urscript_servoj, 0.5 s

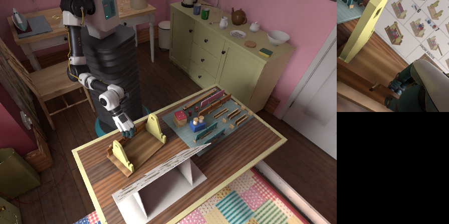R joints 9 26 89 17 -59 14, 500 -412 79, 4 0 -100, 98 -21 4, 3, tips 14 37 124, 21 55 126, 3 56 125, -10 40 66, -22 39 59. Torso joints 410. Base. Camera 996 -862 966, -34 58 -74, 85 53 3
servoj([0.1528, 0.4477, 1.5504, 0.3021, -1.0283, 0.2359])
rq_move(246)
set_thumb([0.014, 0.037, 0.124])
set_index([0.021, 0.055, 0.126])
set_middle([0.003, 0.056, 0.125])
set_ring([-0.010, 0.040, 0.066])
set_little([-0.022, 0.039, 0.059])
set_torso([0.410])
set_base([0.000, 0.000, 0.0000])

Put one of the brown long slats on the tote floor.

servoj([0.1556, 0.4328, 1.5131, 0.2935, -0.9951, 0.2233])
rq_move(255)
set_thumb([0.014, 0.051, 0.119])
set_index([0.020, 0.046, 0.123])
set_middle([0.004, 0.051, 0.123])
set_little([-0.021, 0.039, 0.059])
set_base([0.000, 0.000, 0.0002])
